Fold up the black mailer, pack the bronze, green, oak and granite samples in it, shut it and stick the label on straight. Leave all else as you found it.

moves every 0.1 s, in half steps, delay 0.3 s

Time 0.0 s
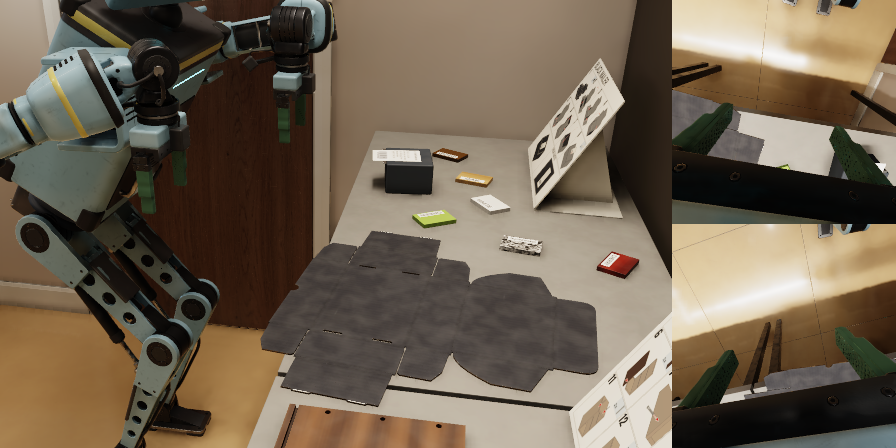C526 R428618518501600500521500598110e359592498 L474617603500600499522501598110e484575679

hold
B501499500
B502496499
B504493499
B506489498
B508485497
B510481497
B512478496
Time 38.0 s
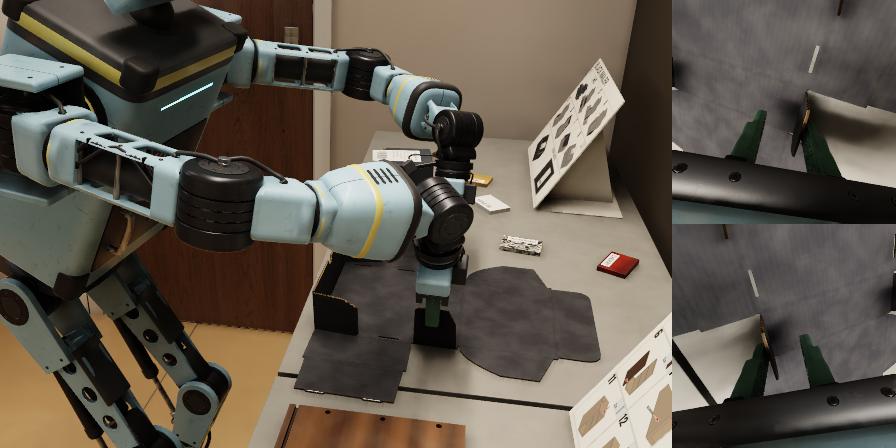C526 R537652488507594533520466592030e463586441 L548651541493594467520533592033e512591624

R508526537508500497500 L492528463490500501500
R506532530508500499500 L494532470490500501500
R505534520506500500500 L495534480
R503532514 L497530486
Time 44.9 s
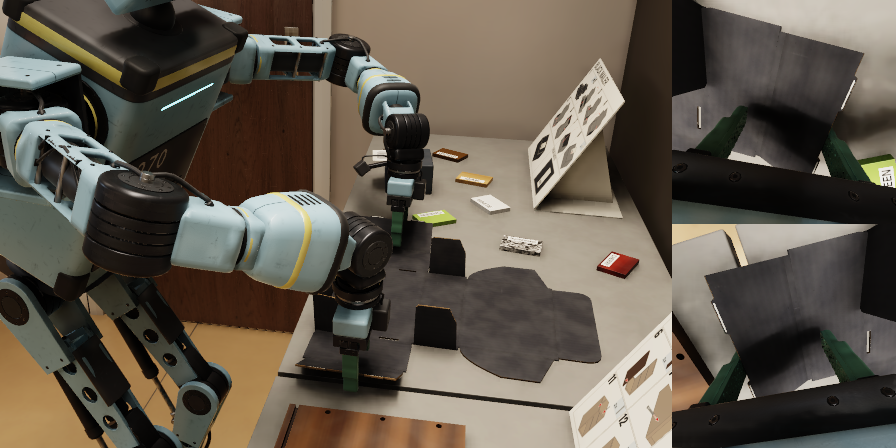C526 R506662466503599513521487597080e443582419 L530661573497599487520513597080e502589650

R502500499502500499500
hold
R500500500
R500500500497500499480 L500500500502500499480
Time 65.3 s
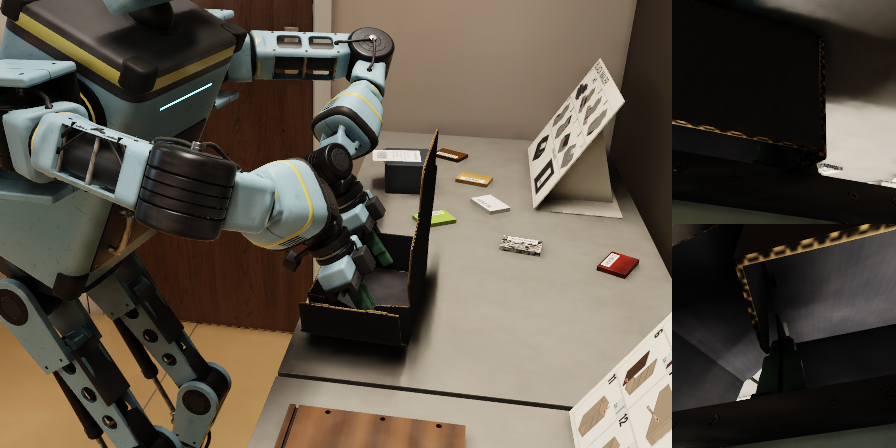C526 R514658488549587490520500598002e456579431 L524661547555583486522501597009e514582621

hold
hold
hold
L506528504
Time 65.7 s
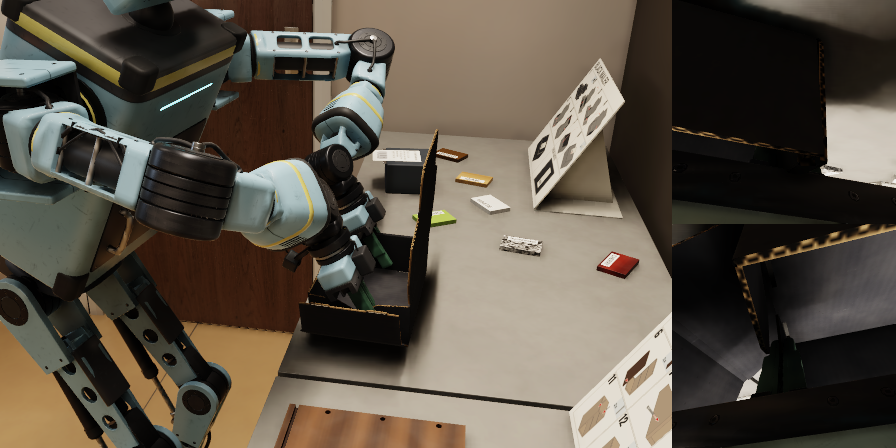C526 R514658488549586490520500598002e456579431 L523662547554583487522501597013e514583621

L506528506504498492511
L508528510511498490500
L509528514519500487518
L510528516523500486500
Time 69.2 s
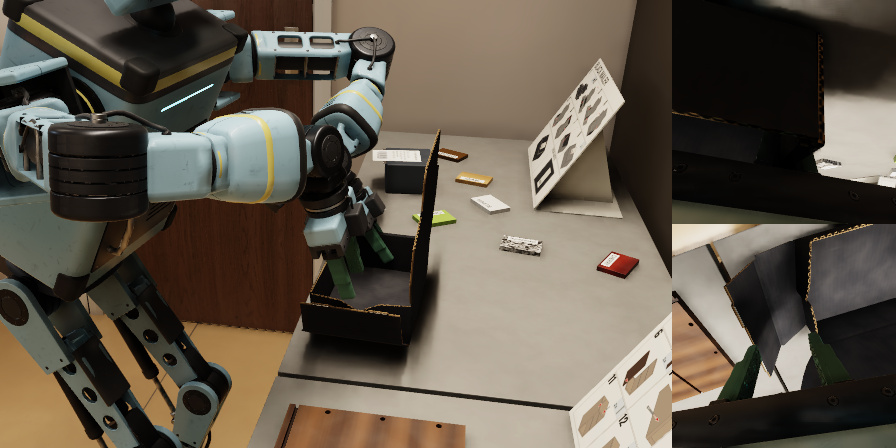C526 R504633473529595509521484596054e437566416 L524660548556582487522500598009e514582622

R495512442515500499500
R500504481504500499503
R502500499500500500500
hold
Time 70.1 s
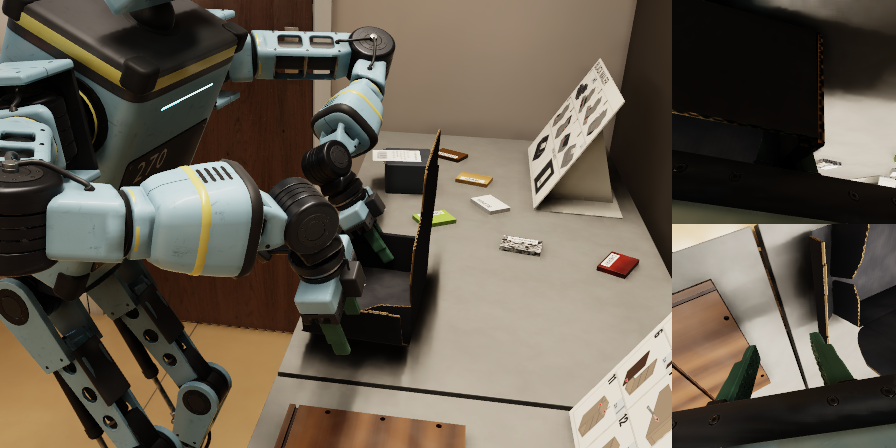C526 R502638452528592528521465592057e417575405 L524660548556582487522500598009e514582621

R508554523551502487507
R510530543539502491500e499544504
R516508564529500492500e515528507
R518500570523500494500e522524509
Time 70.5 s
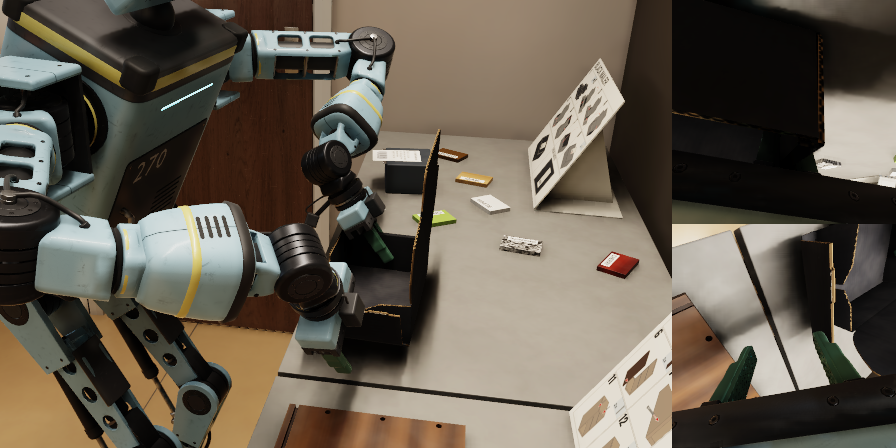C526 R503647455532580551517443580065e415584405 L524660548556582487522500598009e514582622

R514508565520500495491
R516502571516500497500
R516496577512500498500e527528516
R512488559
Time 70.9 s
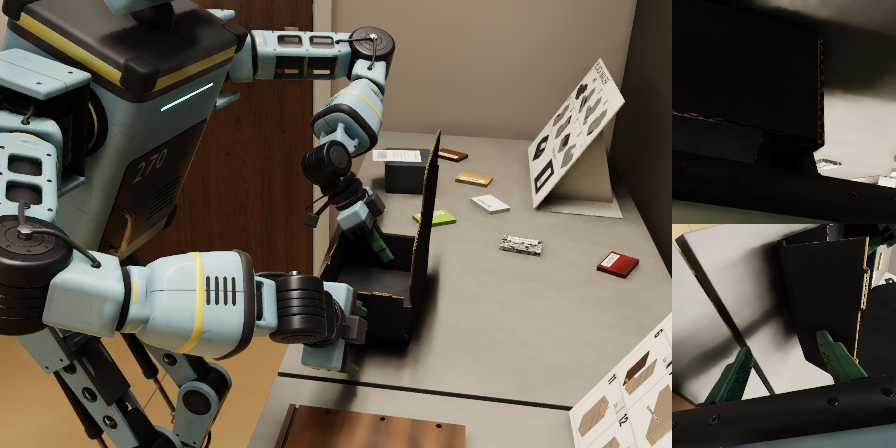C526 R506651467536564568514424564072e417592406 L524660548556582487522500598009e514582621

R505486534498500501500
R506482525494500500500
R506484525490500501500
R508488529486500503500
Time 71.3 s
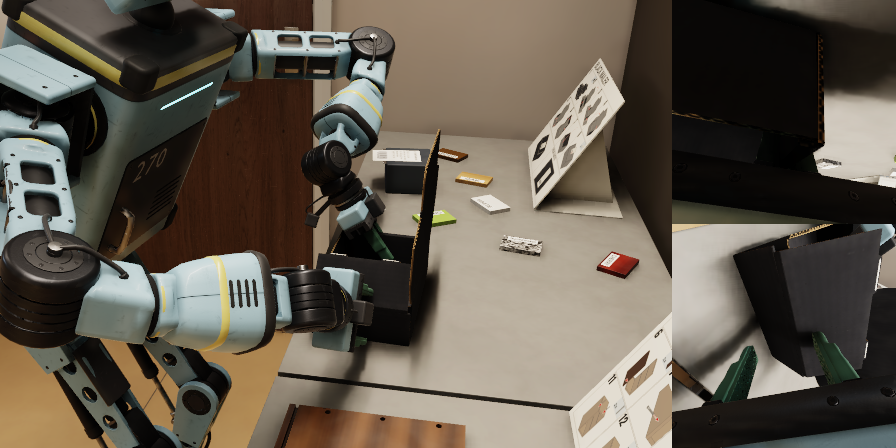C526 R509650481537557574513418556063e422597409 L524660548556582487522500597009e514582621

R507492532484500503497
R507496532482500504500
R506502530479500505500
R504510524463498510500
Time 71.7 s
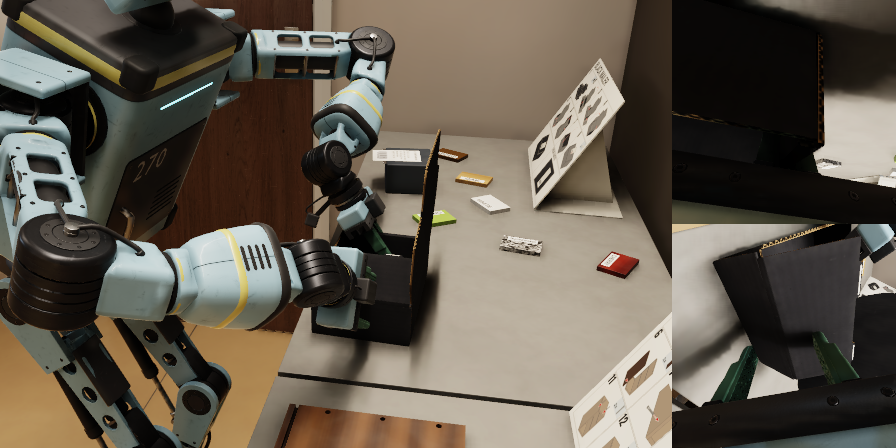C526 R510647487537562569513423562063e427591410 L524660548556582487522500598009e514582621

R502518512446500514494e576418550
R501522504436502511500e578414562
R502526499434504505495
R501528496434504499500
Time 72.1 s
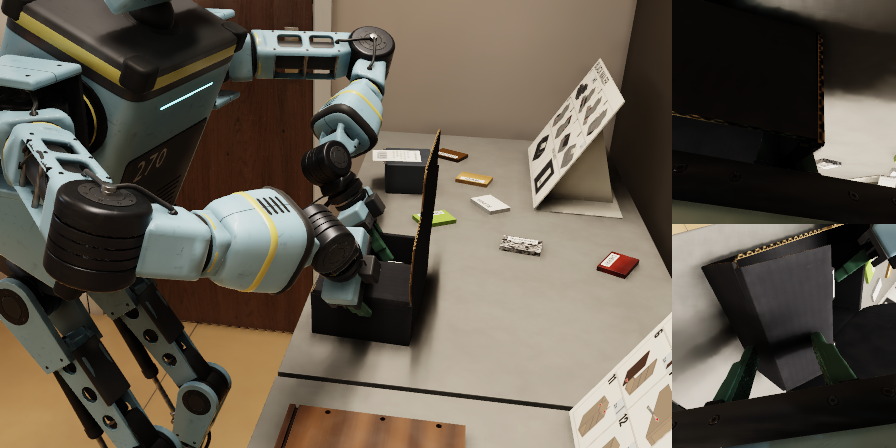C526 R511647494533575557516436575060e437582415 L524660548556582487522500598009e514582621

R500528494437506490500
R499530492452504478500
R499534492469502470503
R497536492481502470500
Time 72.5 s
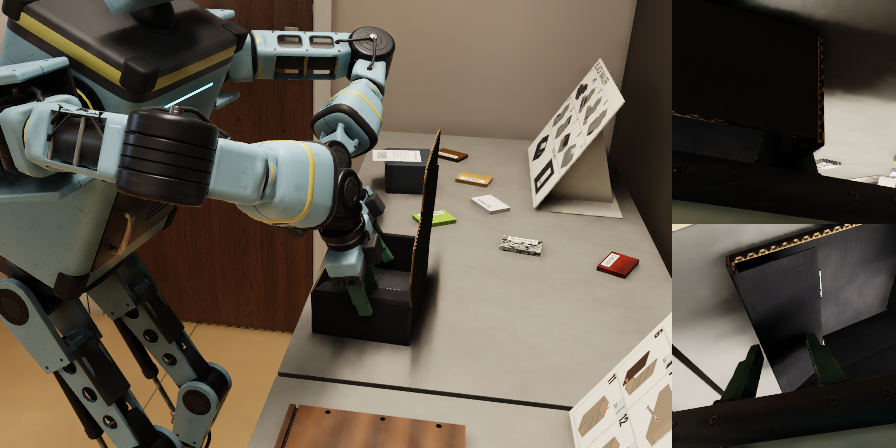C526 R512651494531594515520478596049e454566430 L524660548556582487522500598009e514582621

R497534492490502472500
R499530496496500482500
R499530498
R499528498
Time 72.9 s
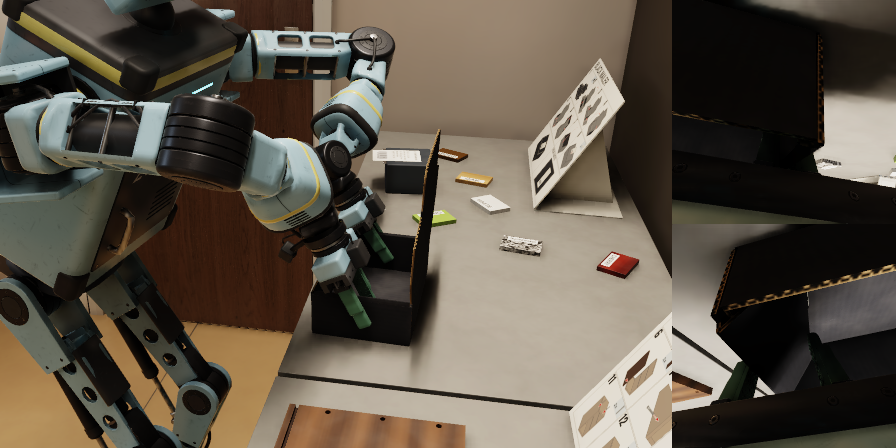C526 R512658493549587489521500598052e461568439 L524660548556582487522500598009e514582621

R499532498
hold
R501526497499500496488
R501522491
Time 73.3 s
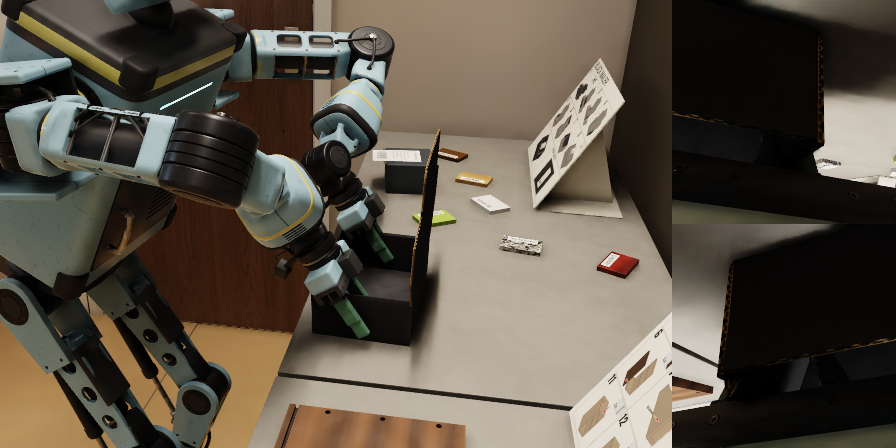C526 R511661493555583488521500598052e461572439 L524660548556582487522500598009e514582621

R499518485499500492479
R499514479e495510491
R499512477497502492490
R501512477499500492490
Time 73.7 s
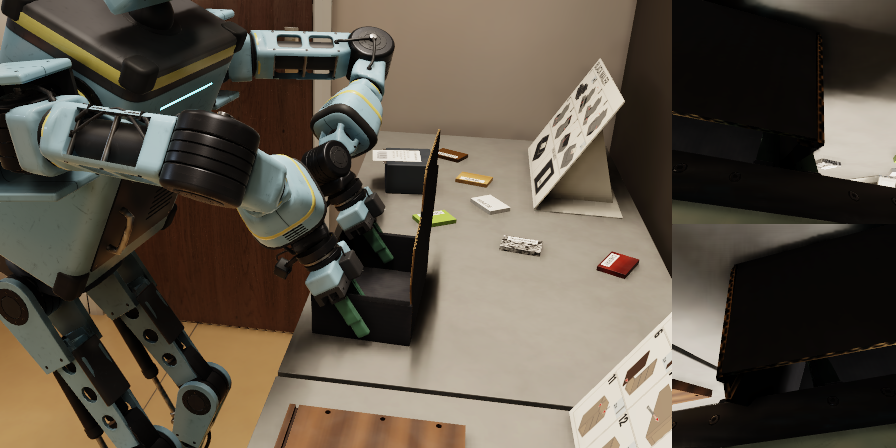C526 R511662493553584489521500598041e461572439 L524660548556582487522500598009e514582621

R499512479499498492490
R500512481499498492490
R502512487499498492492
R502512489498498494500
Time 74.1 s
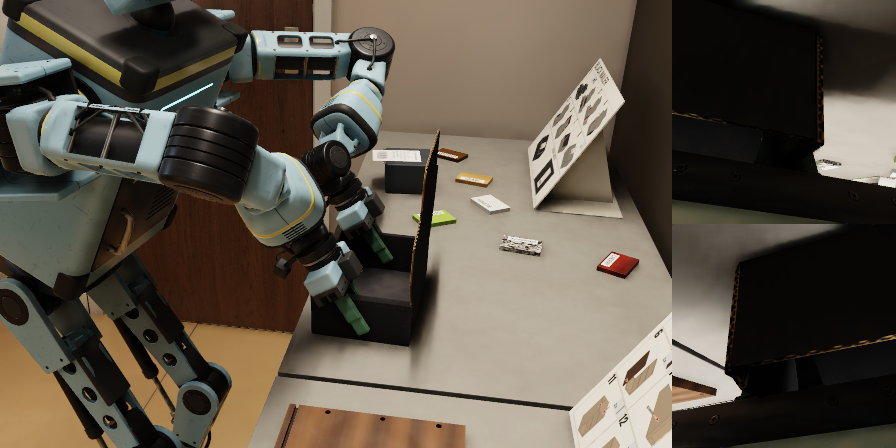C526 R511662491553584488522500598021e461571438 L523660548556582487522501598009e514582621

hold
hold
hold
R504512492499500496496
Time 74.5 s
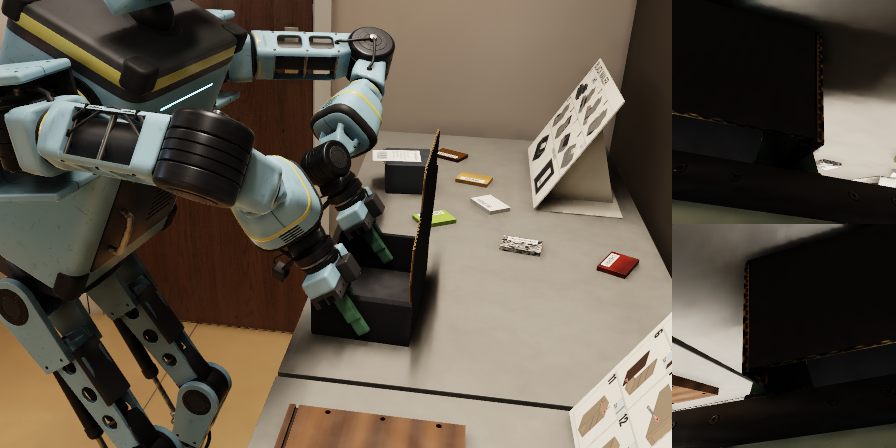C526 R510662490554583488522500598010e460571437 L523660548556582487522501598009e514582621

hold
hold
hold
hold
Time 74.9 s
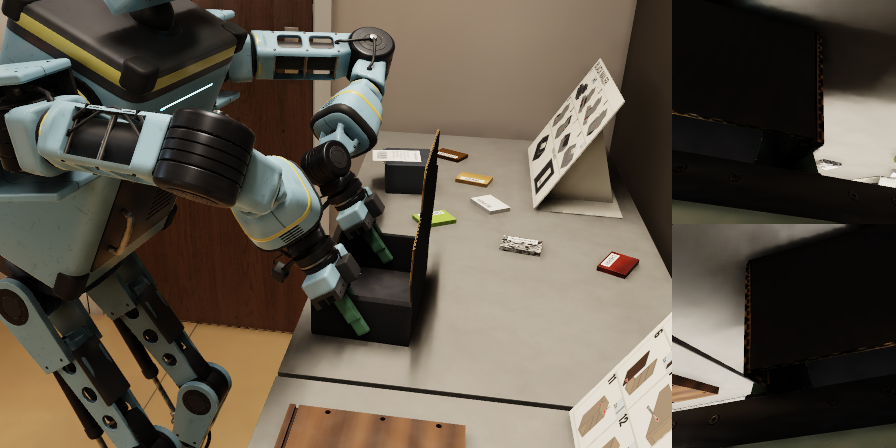C526 R510662490554583488522500598008e460571437 L523660548556582487522501598009e514582621

hold
R504516492 L503502501502500499522
R504520492
R504526492
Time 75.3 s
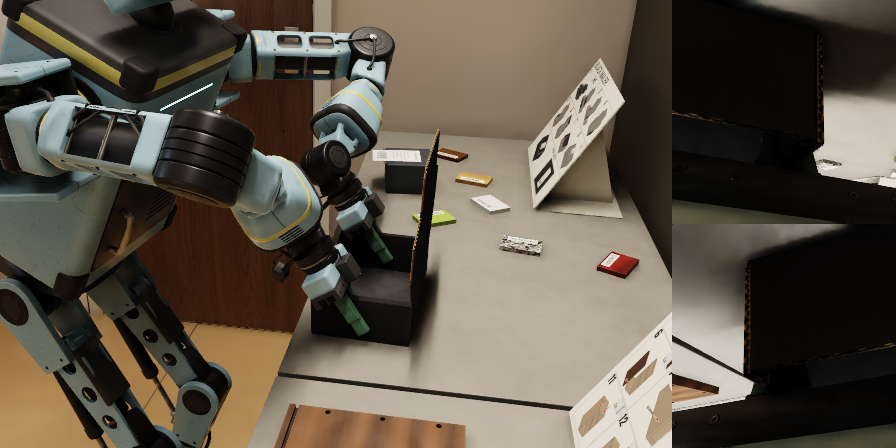C526 R510662490554583488522500598008e460571437 L523660548556582487522501598009e514582621

R502530493 L504500499
hold
R502532493
hold
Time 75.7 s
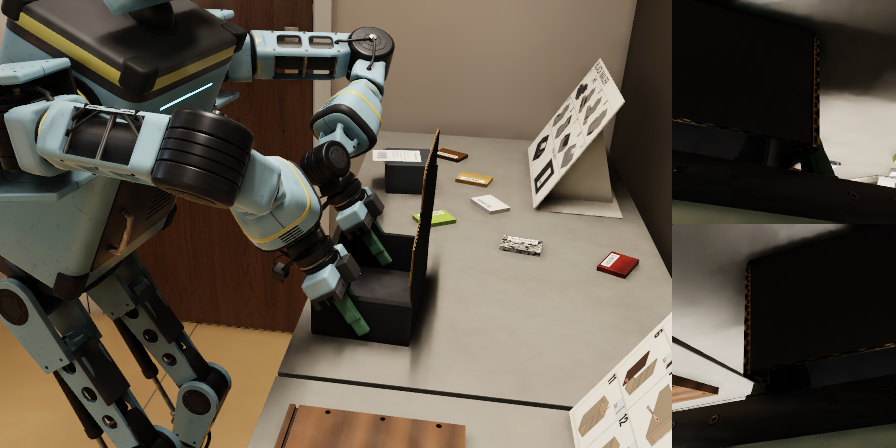C526 R510662490555583488522500598008e460571437 L523660548556582487522500598031e514582621

R504534492499500496510
R504536492499500496505
hold
R504530492
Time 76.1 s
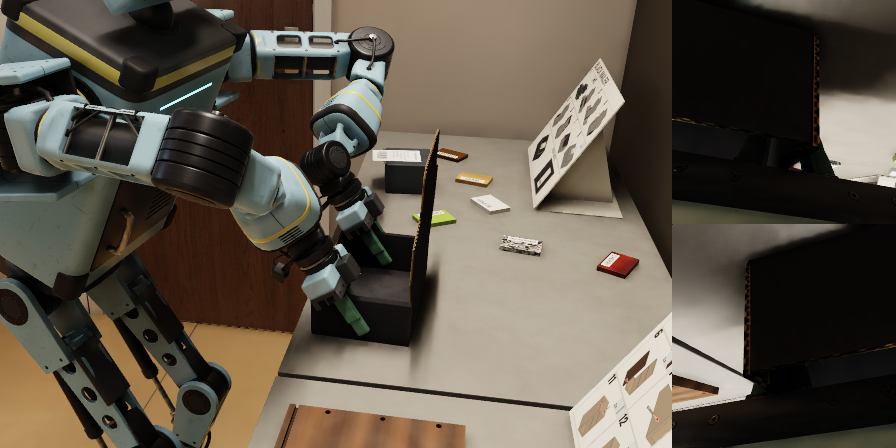C526 R510662490555583488522500598008e460571437 L523660548556582487522500598031e514582621

hold
hold
R503528490496500493511
R504530486490500495500
R502530482482500498515
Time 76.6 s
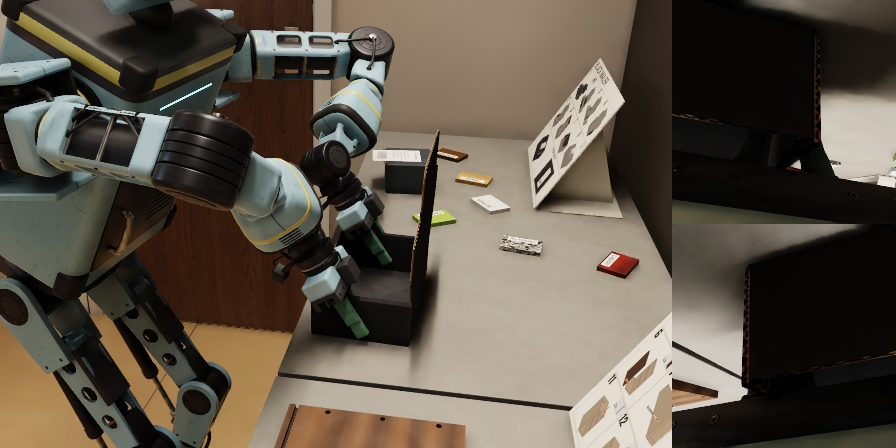C526 R510663490554584489522499598013e460572437 L523660548556582487522500598031e514582621

R501530478476500498500
R503528478476498498500
R502530482484498495500
R504528488
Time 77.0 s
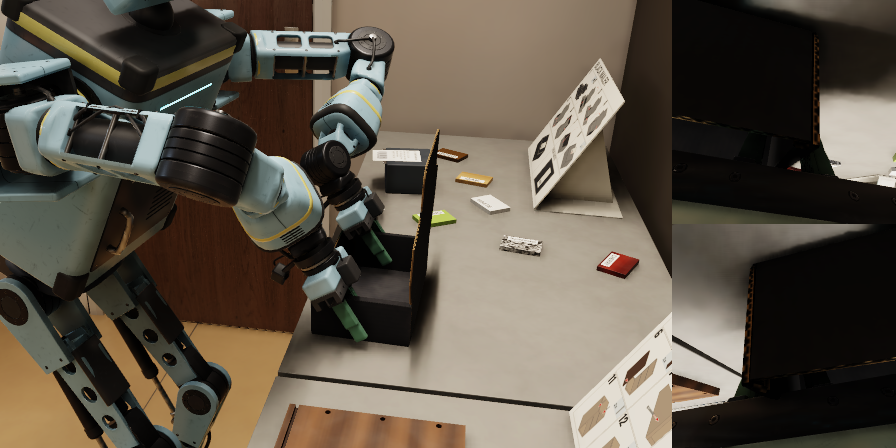C526 R510663489552584485522504598031e461571439 L523660548556582487522500598031e514582621

R504524494504500492500
R506518498513500489500
R507510502515502489500
R507502502513502489500
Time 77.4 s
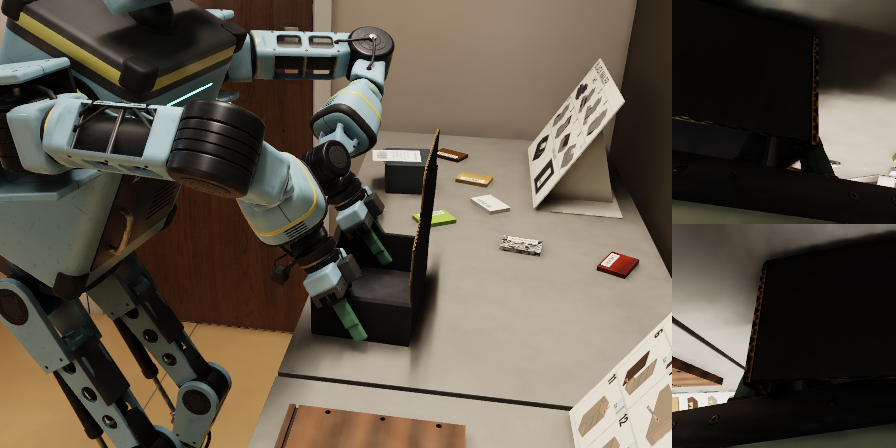C526 R510663488551583477520514597031e463570442 L523660548556582487522500598031e514582621

R506502500509500490500
hold
hold
hold
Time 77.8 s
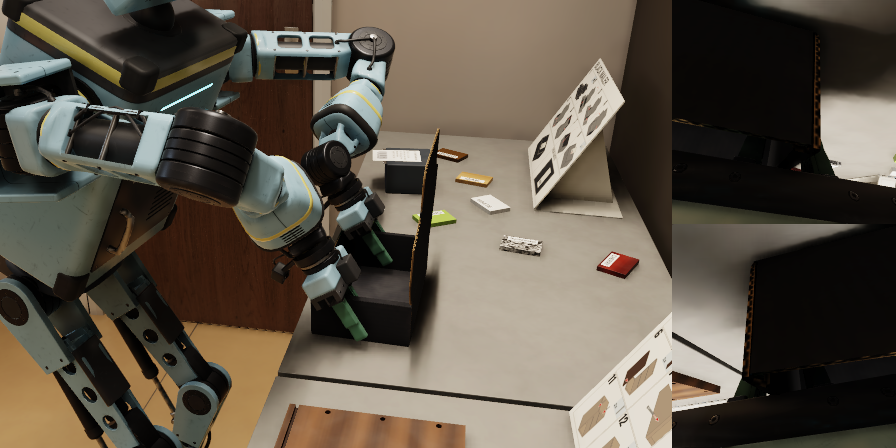C526 R510662489554583486522502598031e460571437 L524660548556582487522500598031e514582621

R501514497499498498495
R501520497499498498487
R501524496
R500524494498500501494
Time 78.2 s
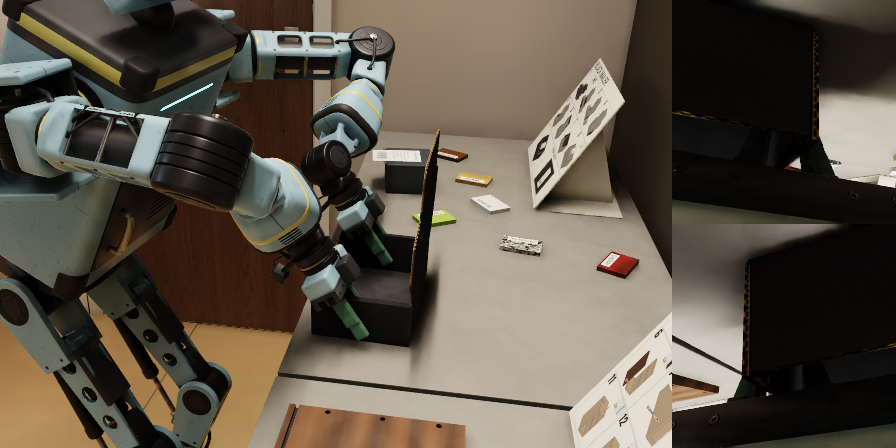C526 R511662489556582488522499598031e460572436 L524660548556582487522500598031e514582621

R500524494
R500526494497500499493
hold
R501526496
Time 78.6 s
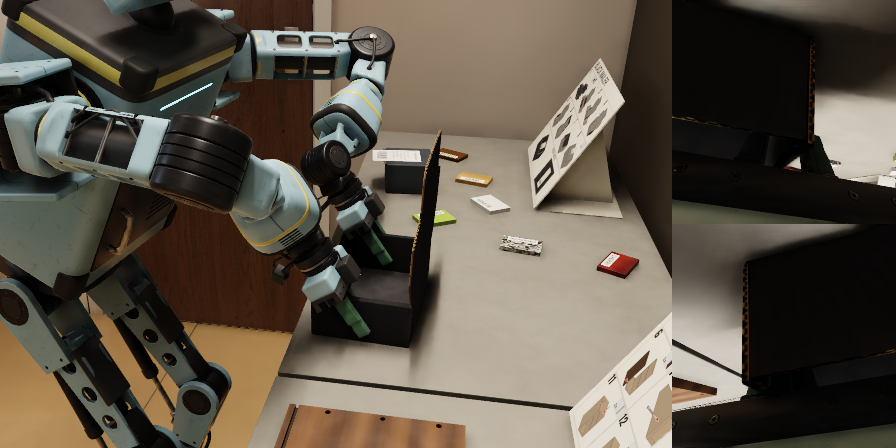C526 R511662490555583489521499598014e460572436 L524660548556582487522500598031e514582621

R501528496
hold
hold
hold
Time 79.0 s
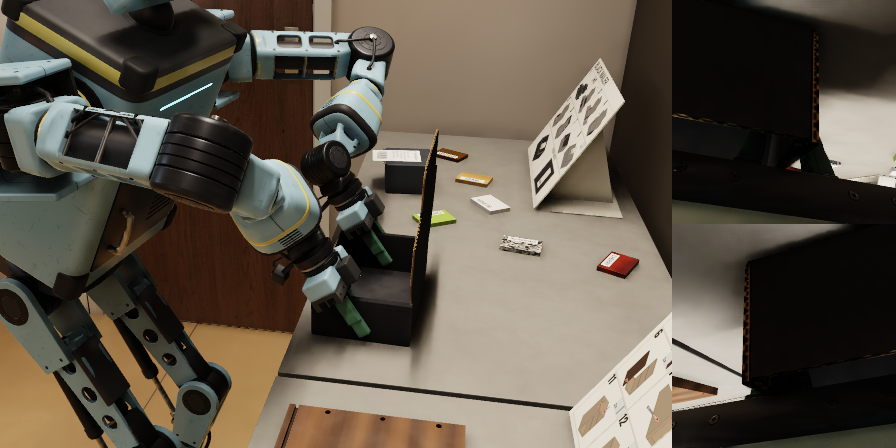C526 R511662489555583489521499598009e460572436 L524660548556582487522500598031e514582621

hold
hold
hold
R501528496499500498504
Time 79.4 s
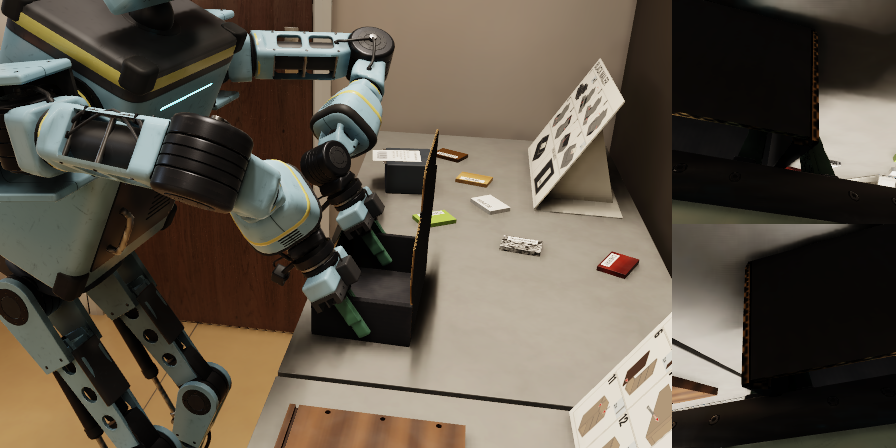C526 R511662489555583488521500598009e460572436 L523660548556582487522500598031e514582621

R501530496
hold
R501532496
hold
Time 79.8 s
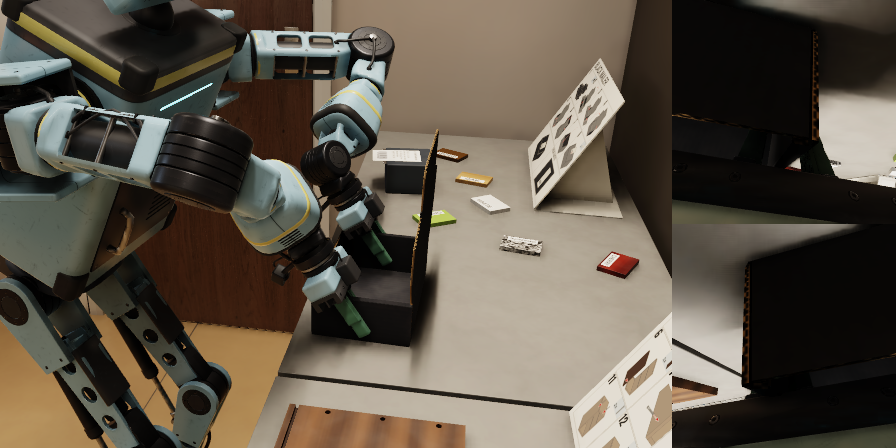C526 R511662490555583488521500598009e460572436 L523660548556582487522500598031e514582621

hold
hold
hold
R502528489490500495511
R501528483482500496518
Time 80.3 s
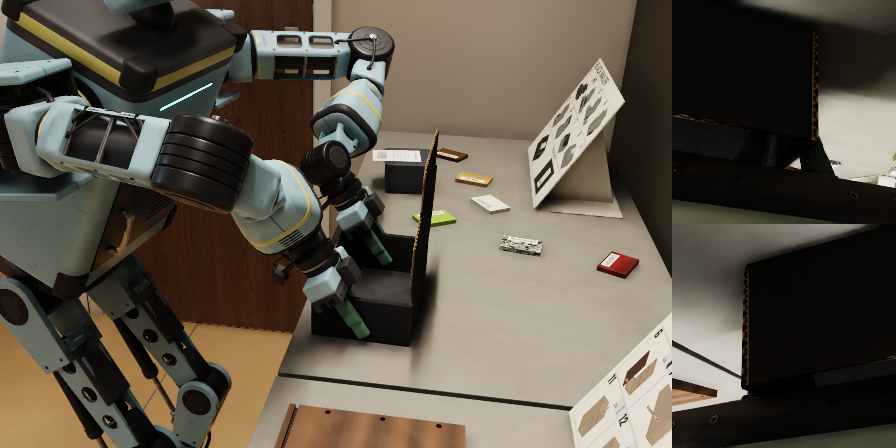C526 R511663490554583489521499598013e460572436 L524660548556582487522500598031e514582621

R500528481476500498500
R500528481476500498500e522512533
R501528485484500497500e517512526
Re507522508
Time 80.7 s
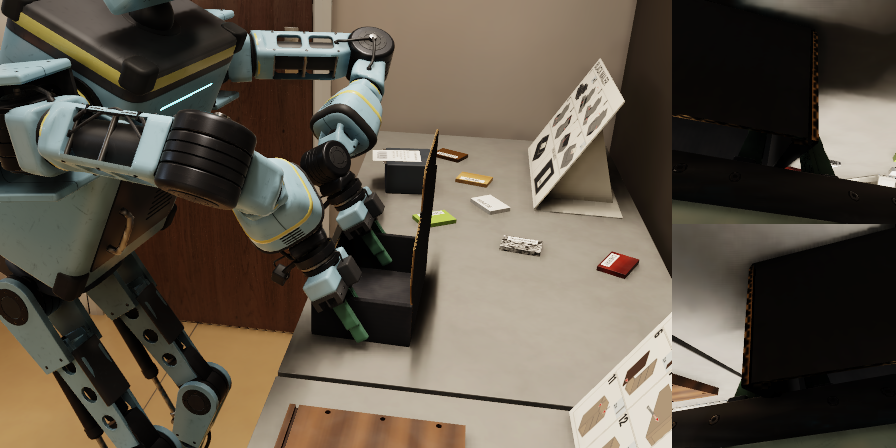C526 R510663489553584485521505598031e461572438 L523660548556582487522500598031e514582621

R502522495504500492500
R504514501513500489500
R506498504517500488500
R506484504515500489500
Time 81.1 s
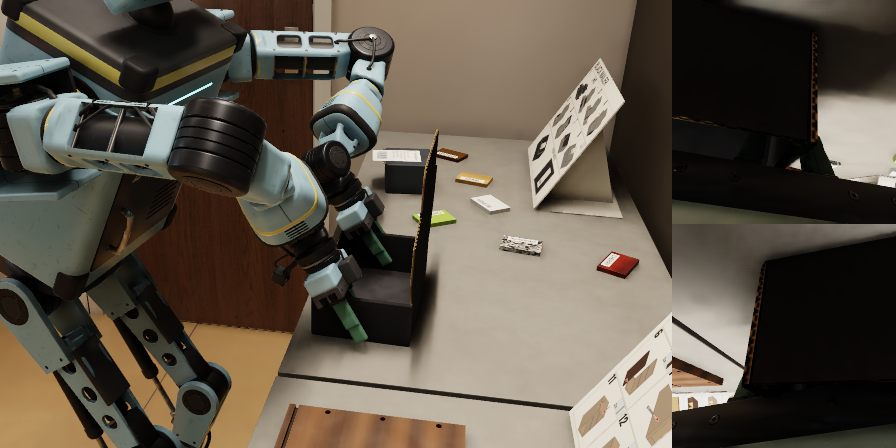C526 R510663488551583477521514597031e463570442 L523660548556582487522500598031e514582621

R506482504509500490500
hold
hold
R500502500
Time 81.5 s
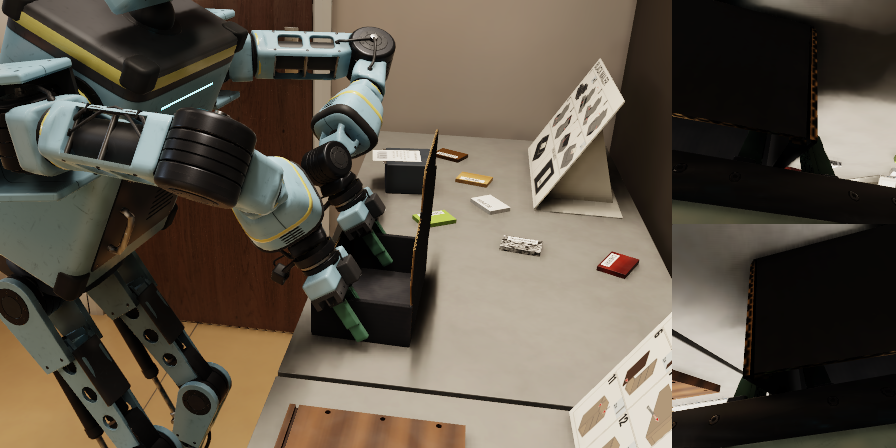C526 R511661489554583487521502598031e460571437 L524660548556582488522500598031e514582621

hold
hold
hold
R500502500
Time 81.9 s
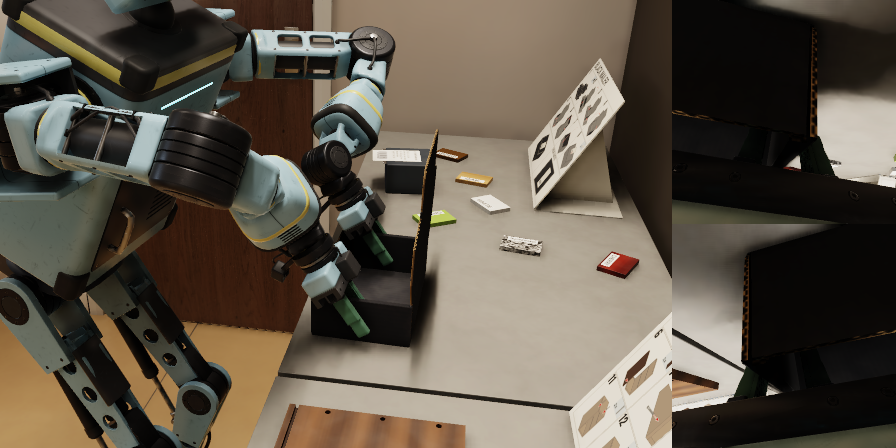C526 R511660489556582488521500598031e459571436 L524660548556582488522500598031e514582621

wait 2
R499452496502500512509 L497450499502498512509
R495402487504498524500e470404485 L497398499503494522512
R479392469508500531500 L499374504499488522500
R455420448510502535500 L503382516493482517508
R437450426510502535500 L513386533481466506500
R424472412509500533500e406502422 L522388552471452495509e465458577
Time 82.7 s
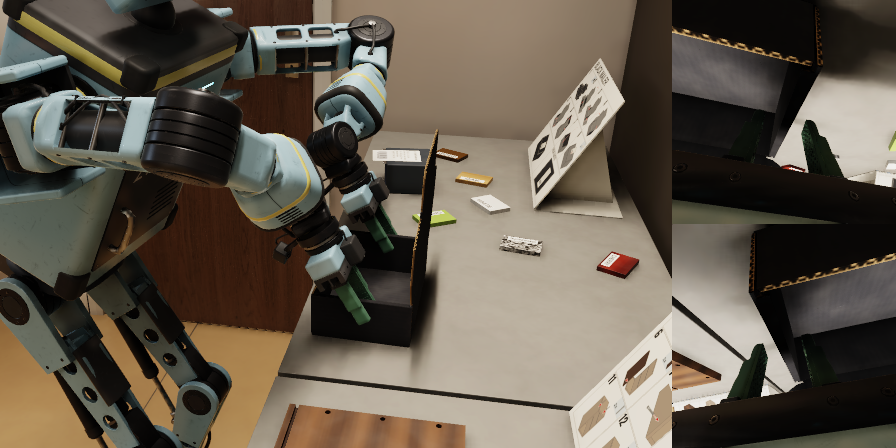C526 R511650487549586489521501598040e456561434 L524649548550586489520500598043e513574623

R415484406507498533500e402520423 L524398566467444490500e458470586
R410486402508496535500e401524432 L530402576464440487510e449486587
R412484403507498533500e402534441 L536414587462438488500e444498589
R421486411506500530500e411532454 L539430595462436488509
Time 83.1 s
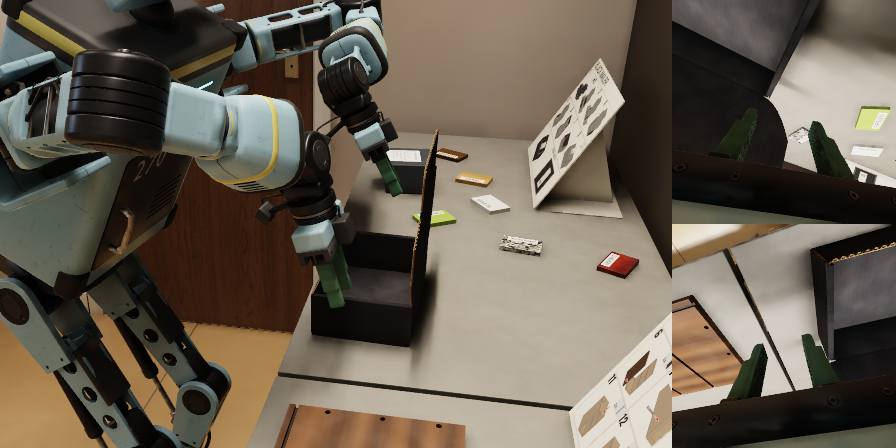C526 R498638472527596495521499598040e439553421 L526624555548587489497515599060e507562636

R451492443503500520500e447520476 L540444600464436487500
R480496479e483504493 L542454606463436485510
L542470610463436485500
L541480615461434486510
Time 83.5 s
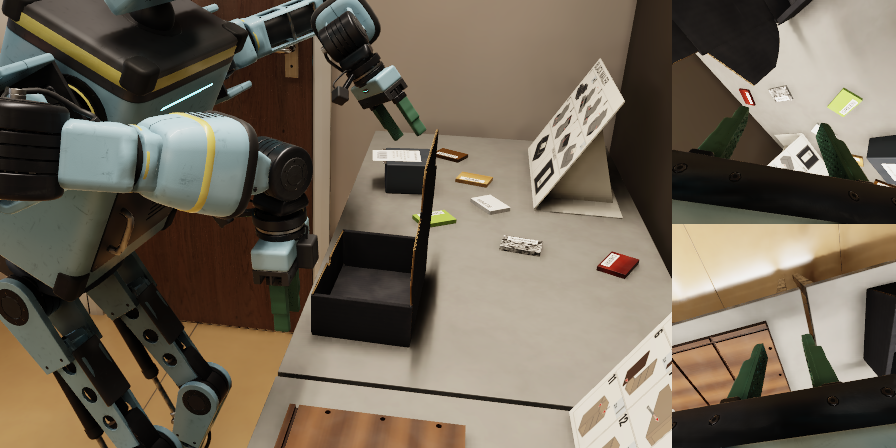C526 R480634452504600500520499598040e418559408 L533605573560579490456543579079e495561656

L539492614464434487500
L537500614463436485509
L535510615465436484500
L532518618465434484500
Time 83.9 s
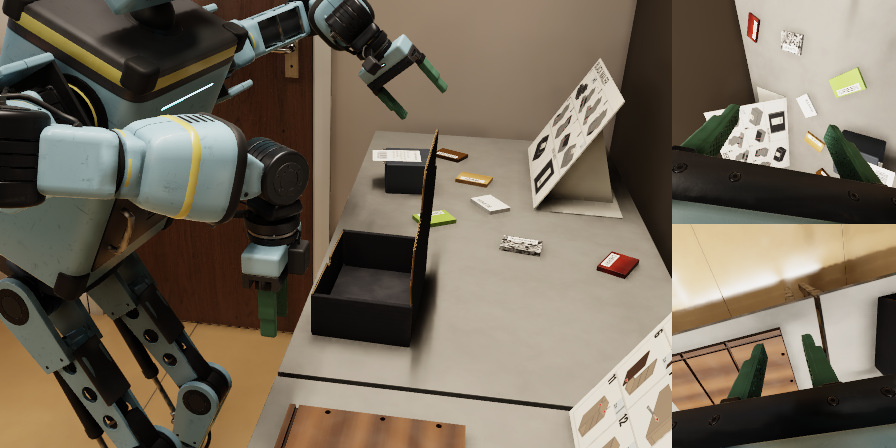C526 R478634449500600500520500598040e416559407 L542597598571571501434566535099e482568671

L530526614463436485500
L527534611463436483500
L525540610464436483500
L524546608465436484500
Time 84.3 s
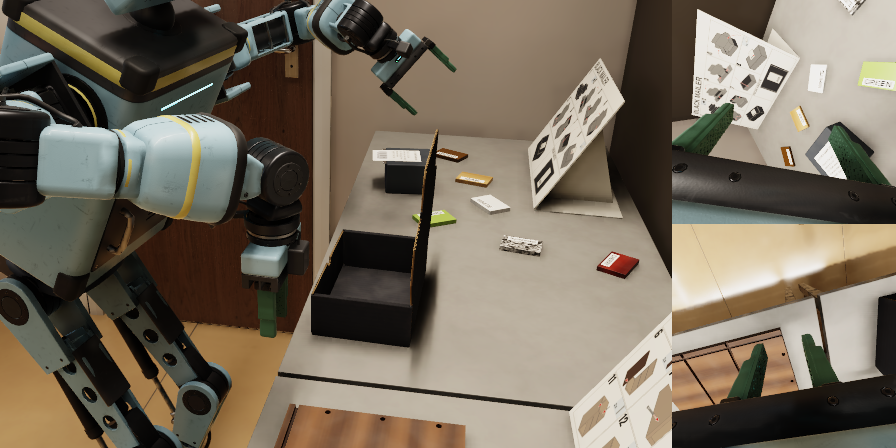C526 R477634449500600500520500598040e416559407 L549599623574565518438576481108e470576679

L522552607463436485500
L520556603463438483500
L518562602463436483500
L519566599463436483500
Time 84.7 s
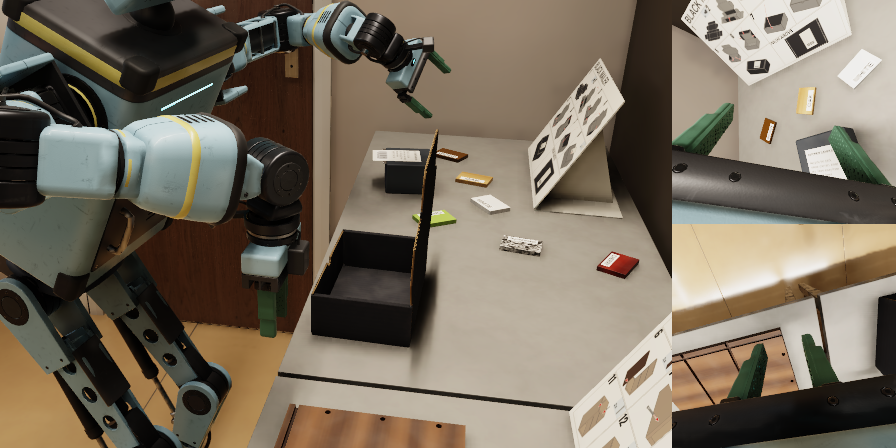C526 R477634449500600500520500598040e416559407 L555607648568564535468569436108e463580682

L519572593463438483500
L520578588463438483500
L520580584463438483500
L524586583461438484500
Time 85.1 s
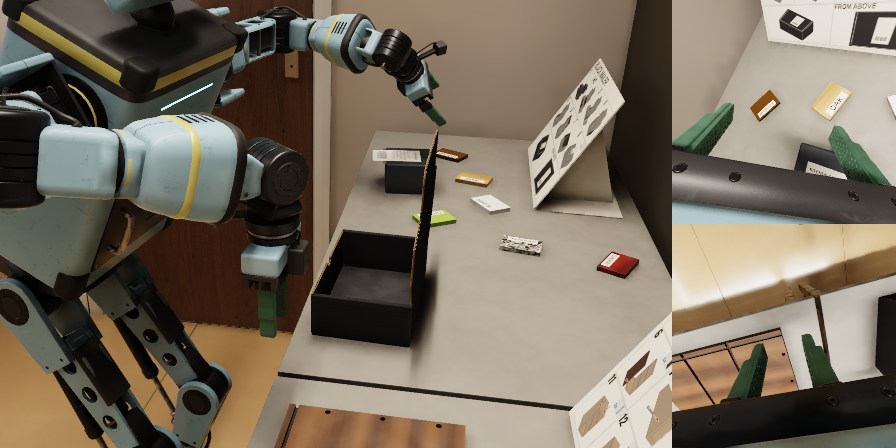C526 R477634449500600500520500598040e416559407 L560621670557568546513548413108e461581683

L527590580461438484500e551500476
L528584571463442485500e557498470
L520548542477464489500e541498478
L508514510
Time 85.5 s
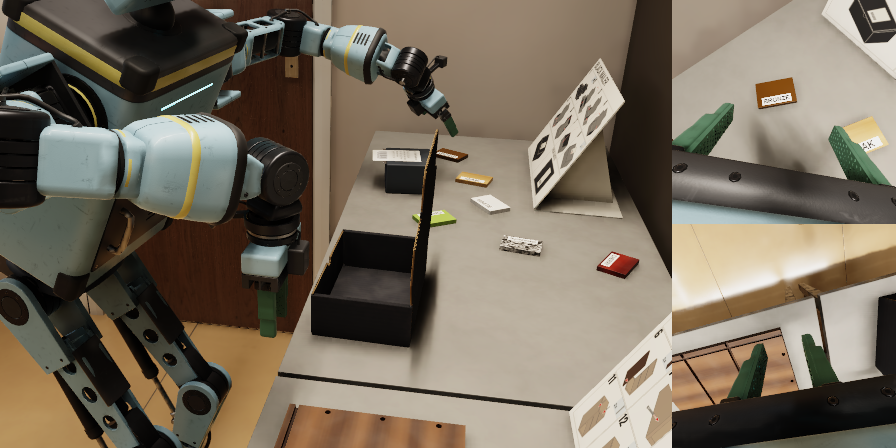C526 R477634449500600500520500598040e416559407 L564638690543576548558518421108e467581680

hold
hold
hold
hold
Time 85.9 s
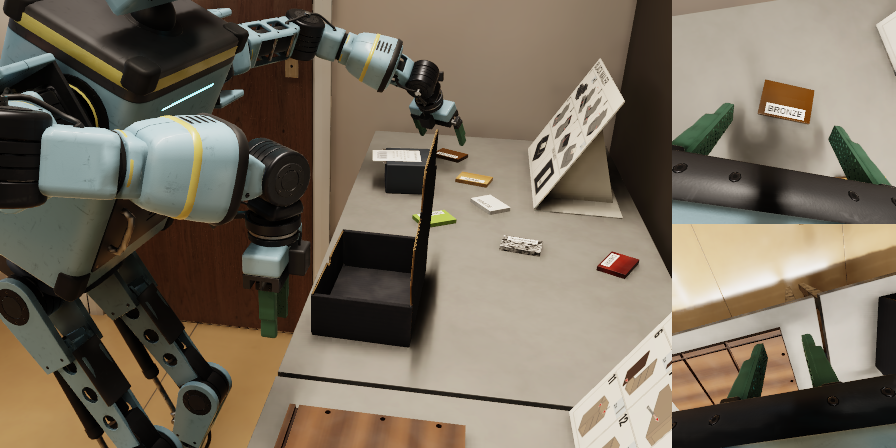C526 R478634449500600500520500598040e416560407 L568650700536582545579500438108e475581676

L514524510
L527548523500498500500
L529552524
L524544521500498500500
